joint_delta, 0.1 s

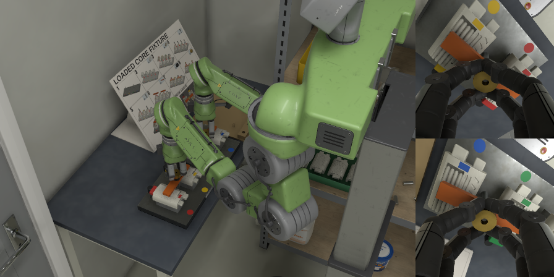R joints -3 -18 55 75 120 149 0, 457 -180 110, -1 1 -100, -52 85 1, 0, tips 20 -5 145, 18 6 146, -18 7 146, -18 -8 145. L joints -25 -16 70 51 49 -132 26, 458 20 110, 0 0 -100, -67 74 0, 0, tips 20 1 144, 18 -6 146, -18 -1 144, -18 5 145. Torso joints 828. Base. Camera -150 957 1355, 33 -63 -70, -89 -45 -2

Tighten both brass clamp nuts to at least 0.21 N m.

R499531443544463542744500t499512494i500481489m500479489r500520490 L501513467535520473248501t498491495i500523487m500516491r500480489 B500500500
